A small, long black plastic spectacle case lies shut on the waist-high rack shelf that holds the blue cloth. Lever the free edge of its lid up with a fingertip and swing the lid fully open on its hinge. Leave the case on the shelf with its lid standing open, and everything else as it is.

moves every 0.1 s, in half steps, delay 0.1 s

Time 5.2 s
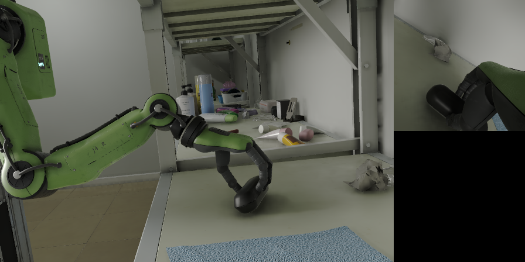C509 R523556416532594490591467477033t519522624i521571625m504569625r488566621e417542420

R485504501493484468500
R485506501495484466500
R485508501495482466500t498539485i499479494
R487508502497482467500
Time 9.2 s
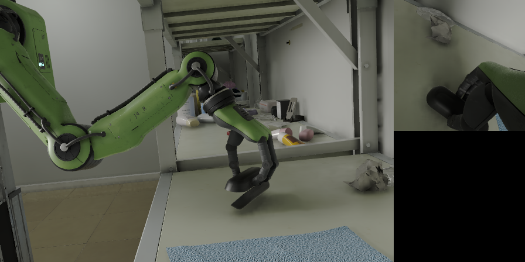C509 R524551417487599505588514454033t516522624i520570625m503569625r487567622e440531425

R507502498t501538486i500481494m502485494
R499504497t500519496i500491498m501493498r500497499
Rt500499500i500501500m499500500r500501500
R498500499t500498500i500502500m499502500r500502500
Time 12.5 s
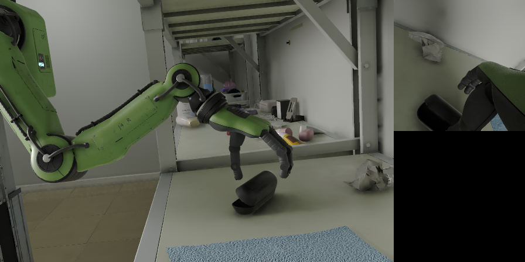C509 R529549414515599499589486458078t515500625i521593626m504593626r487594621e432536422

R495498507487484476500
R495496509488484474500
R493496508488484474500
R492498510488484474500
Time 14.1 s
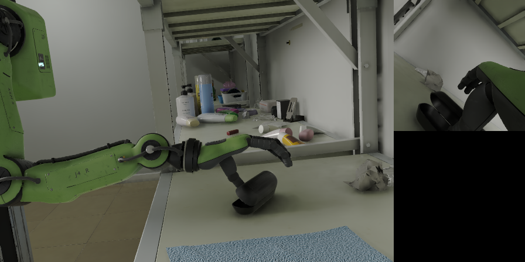C509 R532553414569571489572430498077t515501625i521594626m504593626r487594621e409544417

R519512490507514528500t501493499i500502500m500503500r500503500
R521514489508514531500t501492499r500502500
R519514488509514529500t501489499i500503500m501504500r500504500
R517516487509514529500i500501500m501501500r500501500
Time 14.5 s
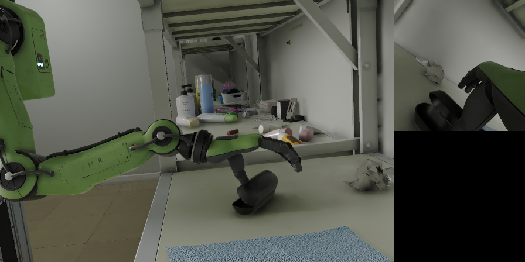C509 R535554413556582488582443489082t515500625i521597626m503596626r487597621e416542419

R516518486509514529500t501487498i500504500m500504500r500504500
R512518485511514527500t501487497i500503500
R510518484511514527500t502486496i500504500m500505500r500504500
R510518484509514527500i500501500m500502500r500501500
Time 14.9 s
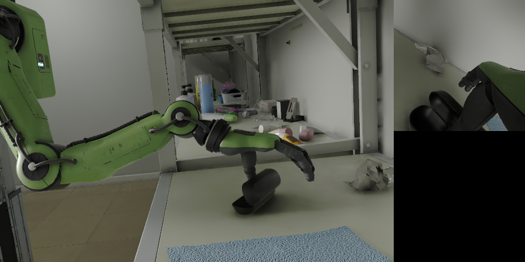C509 R538556411537592489589461477092t514494625i521601626m504600626r487601622e426539421

R509518486510514525500t502489496i500503499m500504500r500504500
R507516486511514523500
R504512489508512518500t501496498
R500506494505506510500t500499499
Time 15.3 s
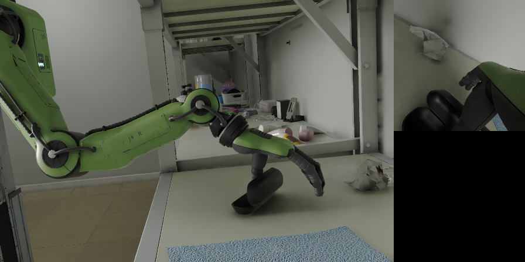C509 R539560409518598494592481466096t516482621i521604625m504605626r487605622e436533422

R498502499500500500500t500501500
R495498502495494490500t500502501
R494494506492490482500t500503501
R494492506492490480500t500504501
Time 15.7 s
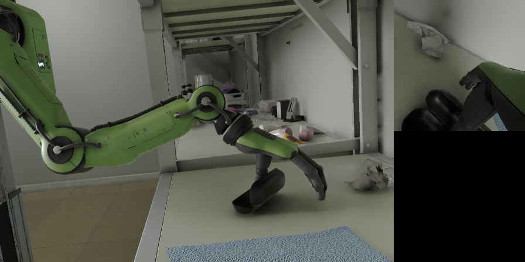C509 R539560409517598494592482465096t516483621i521605625m504605626r487606622e437533422

R494494504495492485500t499504501
R497498501t500504502
Rt500504502
Rt500504502
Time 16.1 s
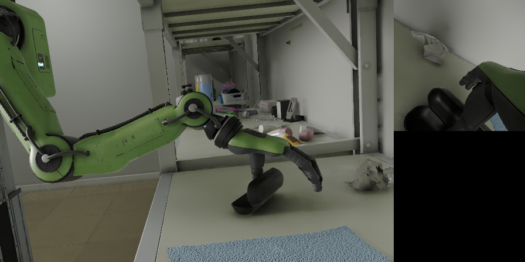C509 R538558410526596491591472470096t516486622i521605625m504605626r487606622e432536422

Rt499505501
R500500500498496493500t499505501
R497498503495492485500
R494496504492490480500t500504501
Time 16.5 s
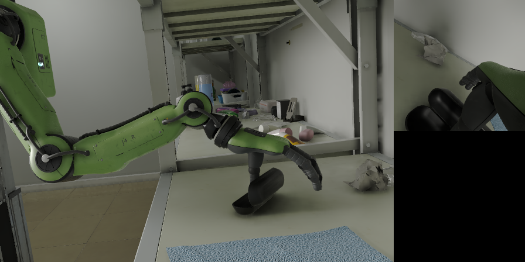C509 R539558410528596491591471471096t515488623i521605625m504605626r487606622e431536422

R492494505491490478500t500505502
R490486505493490478500
R490476505494492481500
R484456509494492481500t500500499
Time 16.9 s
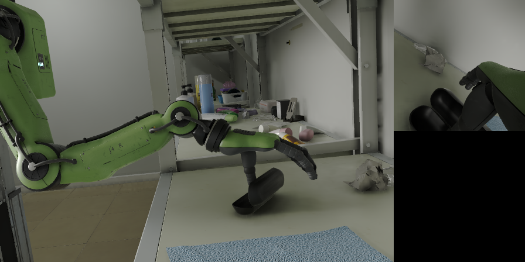C509 R537555412541590488588457479096t515491624i521605625m504605626r487606622e424540420

R472438518494492481500t500497499
R460424524494492481500
R449416522495492479500
R439422523495490479500
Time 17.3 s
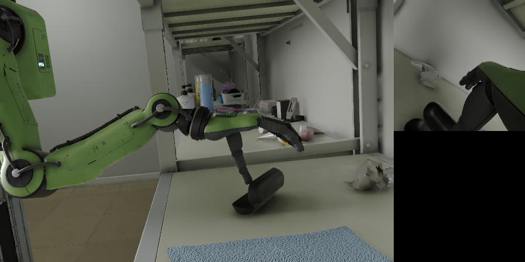C509 R532543415554583487582445486096t515490623i521605625m504605626r487606622e417542418

R429432525494488481500
R427446527494486481500
R431460526493484483500
R452478521494488487500
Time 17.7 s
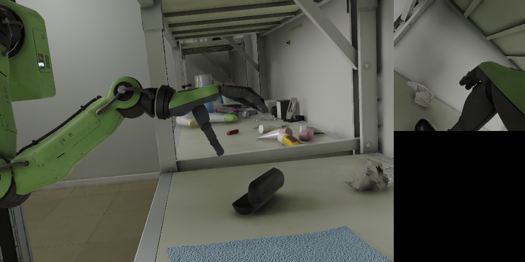C509 R518528420567574489574433496096t515489623i521605625m504605626r487606622e404542410

R479494511498494495500
R497502503
hold
hold
